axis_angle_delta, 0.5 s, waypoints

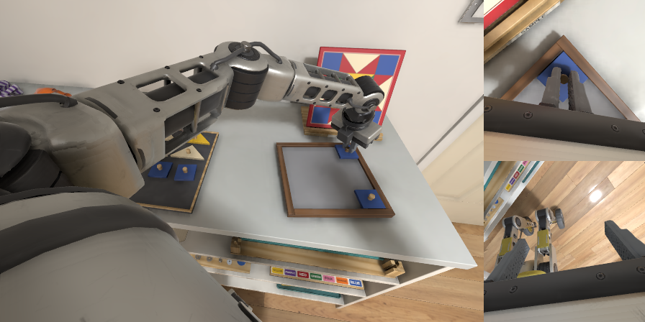R 274 -296 1059, 0 0 -100, 0 -100 0, 110. L 647 74 842, 36 -11 -93, -30 -95 0, 12. Base. Head 39 47. Camera 102 50 1254, 53 43 -74, 63 -78 0

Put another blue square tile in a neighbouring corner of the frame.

right position: 0.0 0.0 0.0
left position: 0.3 0.0 -0.5; rotation: -0.27 -0.95 0.13 0.1; gripper: 0.0
base: 0.0 0.0 0.0
head: -0.1 0.0
